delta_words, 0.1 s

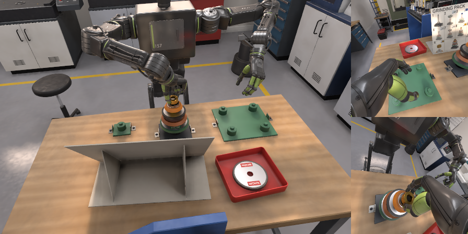R -36 528 722, 0 100 0, 47 0 88, 31, tips 14 24 124, 24 69 125, 6 71 125, -9 40 60, -21 39 54. L 271 568 836, -46 88 -10, -22 0 98, 62, tips 15 -8 124, 24 -85 125, 6 -85 126, -10 -40 66, -21 -40 59. Base. Camera 723, -3 66 75, 100 4 0

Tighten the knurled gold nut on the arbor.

R right 1 cw 29 close 14t502509498i499495499m500495499r500500497l500501498 L right 1 close 1t500500500i500500500m500499500r501500499l500500500 B500500500
